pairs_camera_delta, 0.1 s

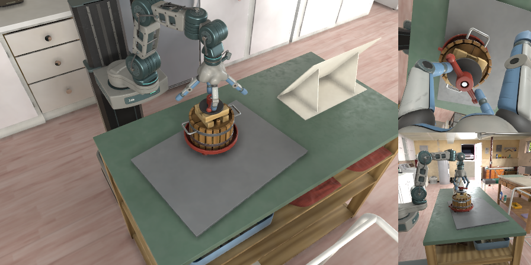R 47 -129 1169, 1 70 71, 13 70 -70, 75, tips 0 -47 157, 124 0 138, 0 47 157, -124 0 138. Base. Camera 1832, -1 -70 -71

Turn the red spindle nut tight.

position x=+0 y=+0 z=+0 rotation rx=+0.1 ry=+8.4 rz=+7.9 grip=-1 thumb thumb_x=+0 thumb_y=+0 thumb_z=+1 index index_x=+0 index_y=+0 index_z=+0 middle middle_x=+0 middle_y=+0 middle_z=+0 ring ring_x=+0 ring_y=+0 ring_z=-1 | base forward=+0 left=+0 turn_left=+0.0
